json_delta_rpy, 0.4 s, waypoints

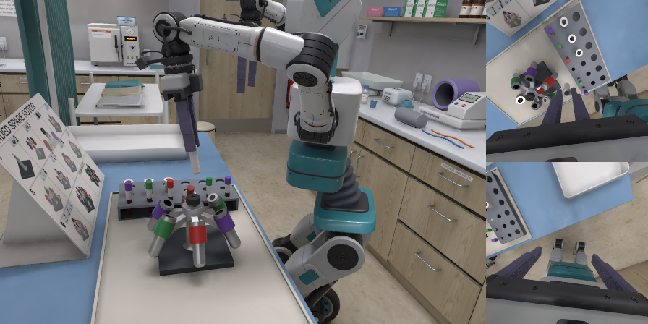R 299 58 281, 0 0 -100, 0 -100 0, 128. L 320 473 206, -18 -2 -98, 14 -99 0, 22. Base. Camera 13 1221 486, 22 -90 -37, -96 -26 6

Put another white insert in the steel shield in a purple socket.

{"right": {"position": {"x": -0.1, "y": -0.2, "z": 0.1}}, "left": {"position": {"x": -66.2, "y": 118.6, "z": -5.9}, "rotation": {"roll": -2.7, "pitch": 18.2, "yaw": -7.7}, "grip": 0.00}}
